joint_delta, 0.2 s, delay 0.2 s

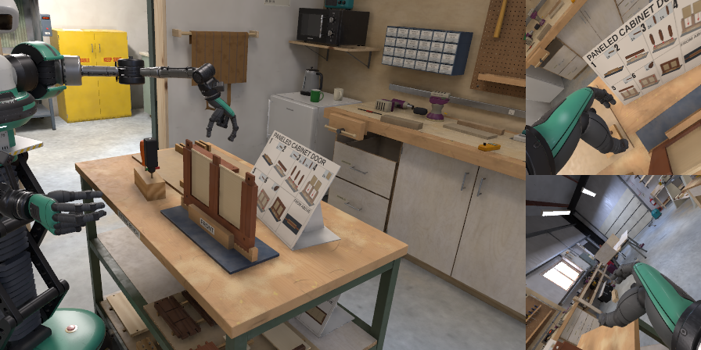R joints 94 54 -125 86 -49 -40 -122, 675 -264 298, 71 71 0, 71 -71 5, 71, tips 15 4 125, 24 90 125, 6 89 125, -10 40 66, -21 39 60. L joints 90 45 -81 57 65 -85 66, 620 399 271, -11 -22 -97, -58 -78 25, 74, tips 15 -3 124, 24 -91 125, 6 -92 125, -10 -41 66, -21 -40 59. Torso joints 380. Base. Camera 1289 -894 700, -34 87 -37, 92 38 6

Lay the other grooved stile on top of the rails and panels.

R505503500504503502496499t500500500i500499500m500500500r500500500l500500500 L478596505454587559383501t500500500i500499500m500500500l500500500 T497 B500500500
